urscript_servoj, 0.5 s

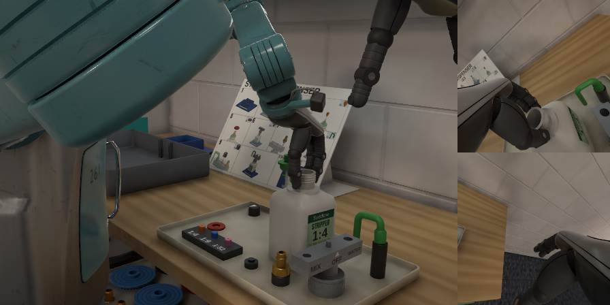R joints 123 61 -75 112 84 -94 50, 502 -281 334, 0 0 -100, 100 0 0, 96, tips 15 -12 123, 21 106 124, 4 106 125. L joints 125 7 -110 104 86 -98 141, 485 57 155, 0 -1 -100, -66 -75 0, 32, tips 15 -22 124, 24 -69 125, 6 -68 125. Torso joints 229. Base. Camera 285 -694 381, 9 97 -23, 100 -9 1
servoj([2.1443, 1.0632, -1.3147, 1.9577, 1.4578, -1.6374, 0.8740]) # right
rq_move(0) # right
set_thumb([0.015, -0.012, 0.123]) # right
set_index([0.021, 0.106, 0.124]) # right
set_middle([0.004, 0.106, 0.125]) # right
servoj([2.1788, 0.1298, -1.9172, 1.8148, 1.4972, -1.7038, 2.4559]) # left
rq_move(169) # left
set_thumb([0.015, -0.022, 0.124]) # left
set_index([0.024, -0.069, 0.125]) # left
set_middle([0.006, -0.068, 0.125]) # left
set_torso([0.229])
set_base([0.000, 0.000, 0.0000])

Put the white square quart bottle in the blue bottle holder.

servoj([2.2072, 0.1389, -1.8882, 1.8076, 1.5238, -1.7284, 2.4289]) # left
rq_move(211) # left
set_thumb([0.017, -0.045, 0.118]) # left
set_index([0.022, -0.055, 0.122]) # left
set_middle([0.006, -0.056, 0.121]) # left
set_base([0.000, 0.000, 0.0001])
